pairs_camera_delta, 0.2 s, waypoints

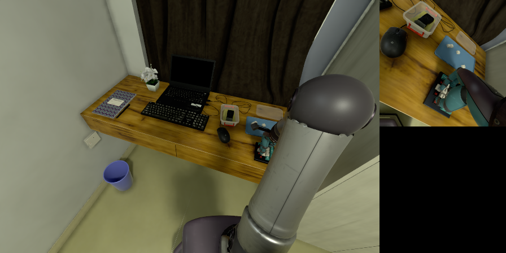R 358 115 775, -8 82 57, 34 -52 79, 10, tips 15 28 125, 16 62 125, 6 44 74, -10 40 66, -21 39 59. Base. Camera 694, 0 -68 -73

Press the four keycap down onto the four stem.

position x=+0 y=-4 z=-8 rotation rx=-0.7 ry=-0.2 rz=+0.0 grip=+5 thumb thumb_x=+0 thumb_y=+0 thumb_z=+0 index index_x=-2 index_y=+10 index_z=+3 middle middle_x=+0 middle_y=-1 middle_z=-1 ring ring_x=+0 ring_y=+0 ring_z=-1 little little_x=+0 little_y=+0 little_z=+0 | base forward=+0 left=+0 turn_left=+0.0
